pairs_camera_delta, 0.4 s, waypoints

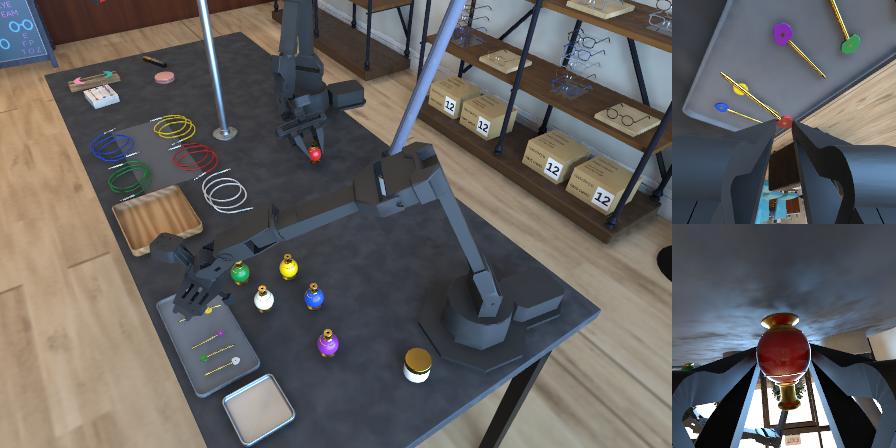R -58 -197 1344, 45 88 -15, 87 -39 31, 36. L -281 164 925, -49 61 62, -29 56 -78, 14. Camera 1590, 0 -74 -68

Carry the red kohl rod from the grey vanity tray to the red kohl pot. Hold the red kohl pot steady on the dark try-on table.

R: position x=-6 y=-14 z=-21 rotation rx=+0.2 ry=-1.5 rz=-1.1 grip=-10 | L: position x=+32 y=-44 z=+25 rotation rx=-11.7 ry=+13.0 rz=+19.3 grip=-3
